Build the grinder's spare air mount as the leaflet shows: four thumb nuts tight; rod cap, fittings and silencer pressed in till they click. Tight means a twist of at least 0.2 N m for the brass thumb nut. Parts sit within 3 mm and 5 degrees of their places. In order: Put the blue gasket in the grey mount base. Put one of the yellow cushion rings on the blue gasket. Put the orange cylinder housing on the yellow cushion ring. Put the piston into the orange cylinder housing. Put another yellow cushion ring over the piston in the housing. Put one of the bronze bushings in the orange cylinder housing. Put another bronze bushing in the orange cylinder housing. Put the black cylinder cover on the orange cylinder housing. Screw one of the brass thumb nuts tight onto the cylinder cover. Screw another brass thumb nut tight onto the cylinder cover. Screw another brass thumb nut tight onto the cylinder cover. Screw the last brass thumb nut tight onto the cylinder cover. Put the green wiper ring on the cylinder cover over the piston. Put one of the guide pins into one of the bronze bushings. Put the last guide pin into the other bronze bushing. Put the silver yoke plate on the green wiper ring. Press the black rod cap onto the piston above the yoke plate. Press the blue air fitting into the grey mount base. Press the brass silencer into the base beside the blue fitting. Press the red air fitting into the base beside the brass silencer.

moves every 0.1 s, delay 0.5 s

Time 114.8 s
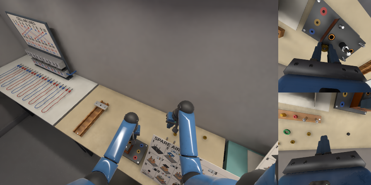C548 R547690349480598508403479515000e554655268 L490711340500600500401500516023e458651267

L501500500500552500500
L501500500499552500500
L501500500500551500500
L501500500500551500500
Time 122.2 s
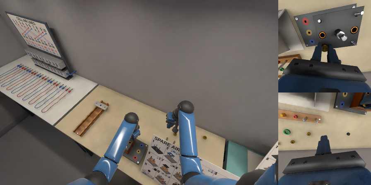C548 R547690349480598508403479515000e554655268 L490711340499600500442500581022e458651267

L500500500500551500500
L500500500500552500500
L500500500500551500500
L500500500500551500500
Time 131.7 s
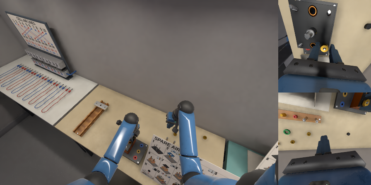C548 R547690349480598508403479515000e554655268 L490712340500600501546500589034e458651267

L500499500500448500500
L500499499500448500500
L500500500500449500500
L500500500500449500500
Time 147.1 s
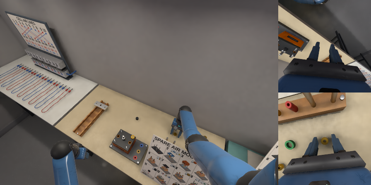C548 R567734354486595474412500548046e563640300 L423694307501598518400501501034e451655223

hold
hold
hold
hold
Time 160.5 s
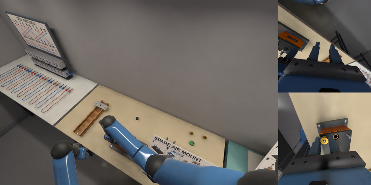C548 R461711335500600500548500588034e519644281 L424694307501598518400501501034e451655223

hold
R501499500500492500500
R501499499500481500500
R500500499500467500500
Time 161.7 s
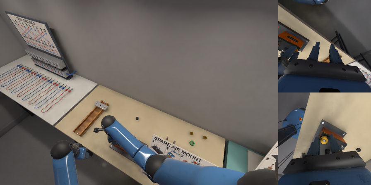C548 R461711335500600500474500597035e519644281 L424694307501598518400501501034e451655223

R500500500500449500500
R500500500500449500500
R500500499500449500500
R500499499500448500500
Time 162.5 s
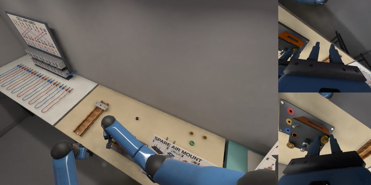C548 R461711335500600500403500474035e519644281 L424694307501598518400501501034e451655223

R500499500500449499500
R500499500500448500500
R501500500500449500500
R501500500500449500500
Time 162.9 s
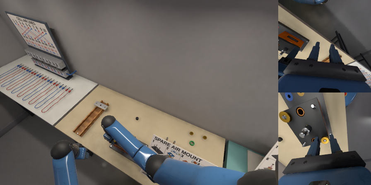C548 R461711335500600500451500413035e519644281 L423694307501598518400501501034e451655223

R500500500500449500500
R500500500500449500500
R500500500500448500500
R500500500500449500500
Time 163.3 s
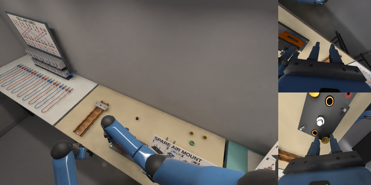C548 R461711335500600500527500404035e519644281 L424694307501598518400501501034e451655223

R500500499500449500500
R500499499500448500500
R500499500500451500482
R500500500500464500500
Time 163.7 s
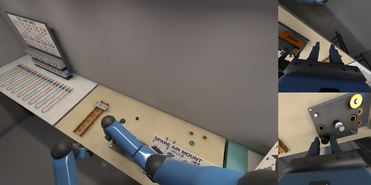C548 R461711335500600500587500451035e519644281 L423694307501598518400501501034e451655223

R500500500500479500500
R500500500500497500500
R501500500500515500500
R501500500500533500500
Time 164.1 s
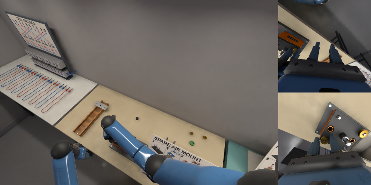C548 R461711335500600500596500527035e519644281 L423694307501598518400501501034e451655223

R501500500500546500500
R501500500500550500490
R501500500500551500500
R500500500500552500500
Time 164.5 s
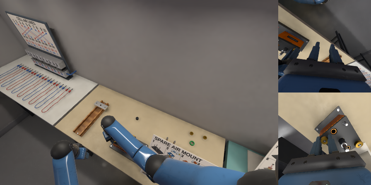C548 R461711335500600500588500547024e519644281 L424694307501598518400501501034e451655223

R500500500500551500500
R500500500500551500500
R500500500500552500500
R500500501500552500500
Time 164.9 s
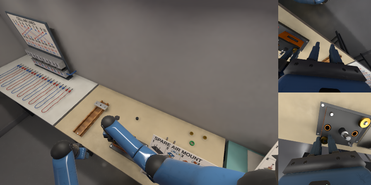C548 R461711335500600500598500481024e519644281 L424694307501598518400501501034e451655223

R499500501500551500500
R499500501500551500500
R499500501500551500500
R499500501500551500500
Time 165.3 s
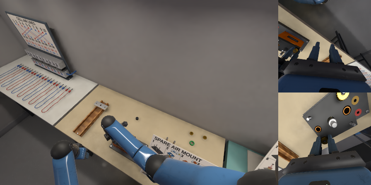C548 R461711335500600500555500417024e519644281 L423694307501598518400501501034e451655224

R499500502500551500500
R499500502500552500500
R499500502500552500500
R500500502500551500500
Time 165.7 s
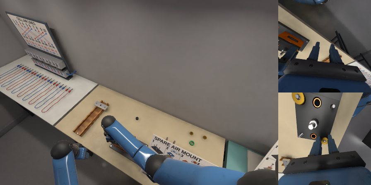C548 R461711335500600500480500402024e519644281 L423694307501598518400501501034e451655224

R500500503500551500500
R500500503500552500500
R500500503501552500500
R500500503501551500500
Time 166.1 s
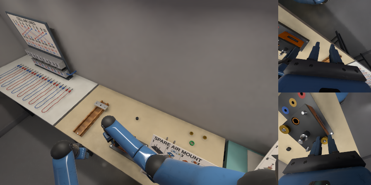C548 R461711335500600499416500445024e519644281 L423694307501598518400501501034e451655224

R501500503501551500500
R501500503501552499500
R501500502500552499500
R501500502500551500500
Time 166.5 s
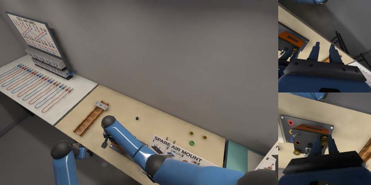C548 R461711335500600499402500521024e519644281 L424694307501598518400501501034e451655224

R501500502500551500500
R502500502500552500500
R502500502500549499515
R502500501500537499510
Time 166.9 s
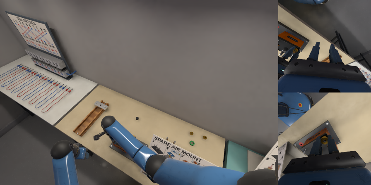C548 R461711335500600500446500584024e519644281 L424694307501598518400501501034e451655224

R502500501500523500500
R502500501500510500500
hold
hold
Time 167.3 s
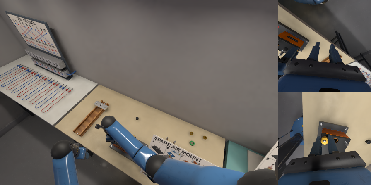C548 R461711335499600500521500598024e519644281 L424694307501598518400501501034e451655224

R499499500500500500500
hold
hold
hold
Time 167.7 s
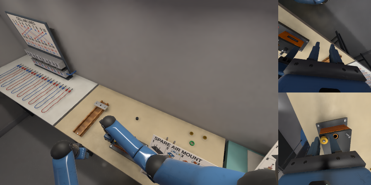C548 R461711335500600500549500587034e519644281 L423694307501598518400501501034e451655223

R500500500500492500500
R500500499500481500500
R500500499500467500500
R500500500500455500500
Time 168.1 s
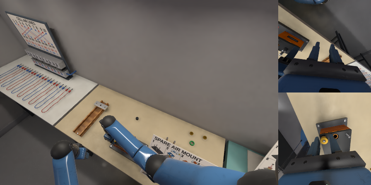C548 R461711335500600500549500587034e519644281 L424694307501598518400501501034e451655223

R500500500500450500500
R500500500500449500500
R500500500500448500500
R500499500500448500500
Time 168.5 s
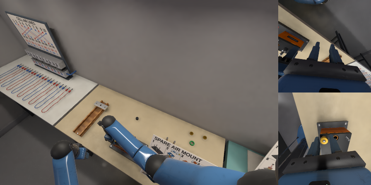C548 R461711335500600500530500595034e519644281 L423694307501598518400501501034e451655223

R501499500500449500500
R501500499500449500500
R500500499500449500500
R499500500500449500500
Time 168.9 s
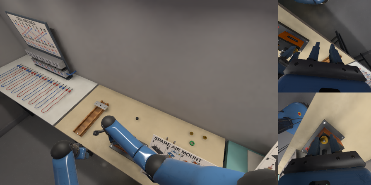C548 R461711335500600500456500590034e519644281 L424694307501598518400501501034e451655223

R500500500500449500500
R500500500500448500500
R500500500500448500500
R500499500500449500500
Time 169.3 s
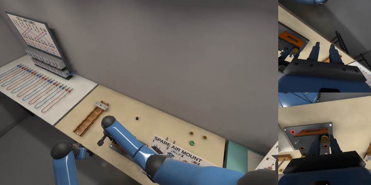C548 R461711335500600500405500532034e519644281 L423694307501598518400501501034e451655223

R500499500500449500500
R500500500500449500500
R500500500500449500500
R501500500500449500500
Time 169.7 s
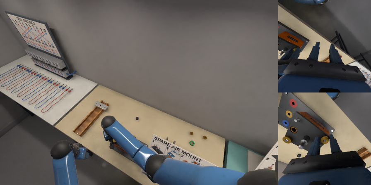C548 R461711335500600500411500455034e519644281 L423694307501598518400501501034e451655223

R501500500500449500500
R500500500500448500500
R500499500500448500500
R500499500500449500500
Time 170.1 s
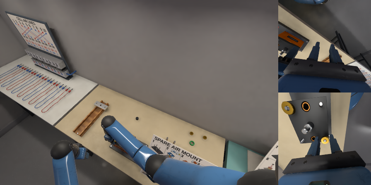C548 R461711335500600500469500405034e519644281 L423694307501598518400501501034e451655223

R500500500500449500500
R500500500501449500500
R500500499501449500500
R500500499500448500500
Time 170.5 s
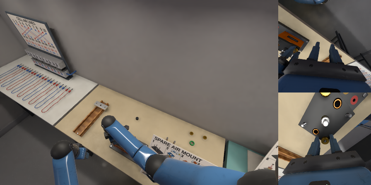C548 R461711335500600500546500411034e519644281 L423694307501598518400501501034e451655223

R500499500500448500500
R500499500500452500483
R500500500500464500500
R500500500500479500500
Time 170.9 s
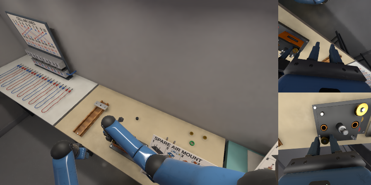C548 R461711335500600500595500469034e519644281 L424694307501598518400501501034e451655223

R500500500500498500500
R500500500500515500500
R501500500500532500500
R501500500500545500500
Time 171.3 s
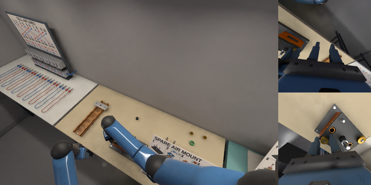C548 R461711335500600500591500542034e519644281 L423694307501598518400501501034e451655223

R501500500500551500500
R501500500500551500490
R500500500500551500500
R500500500500552500500
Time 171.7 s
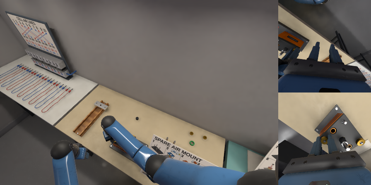C548 R461711335500600500593500536023e519644281 L424694307501598518400501501034e451655224

R500500500500551500500
R500500501500551500500
R500500501500552500500
R500500501500552500500
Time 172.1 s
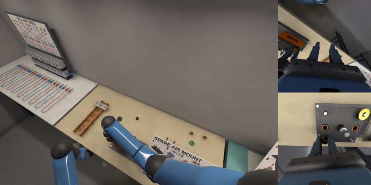C548 R461711335500600500592500462023e519644281 L424694307501598518400501501034e451655223

R499500501500551500500
R499500501500551500500
R499500501500551500500
R499500502500551500500
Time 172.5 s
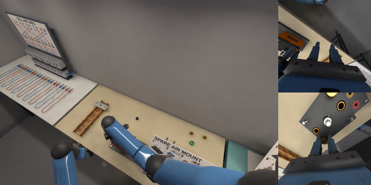C548 R461711335500600500538500407023e519644281 L423694307501598518400501501034e451655224

R499500502500552500500
R500500502500552500500
R500500502501551500500
R500500502501551500500
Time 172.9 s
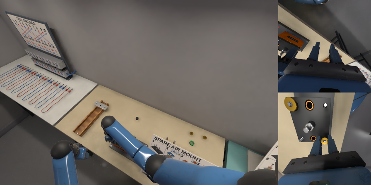C548 R461711335500600500461500408023e519644281 L423694307501598518400501501034e451655224

R500500502500551500500
R500500502500552500500
R500500502501552500500
R500500502501551500500
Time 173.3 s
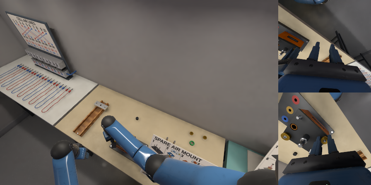C548 R461711335500600499407500463022e519644281 L423694307501598518400501501034e451655224

R500500502500551500500
R501500502500552500500
R501500502500552500500
R501500502500551500500
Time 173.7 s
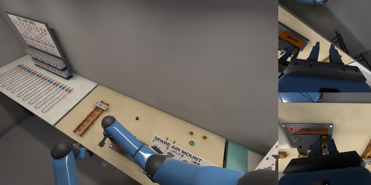C548 R461711335500600499408500540022e519644281 L423694307501598518400501501034e451655224

R501500502500551500500
R501500502500549499514
R501500501500537499512
R501500501500523500500
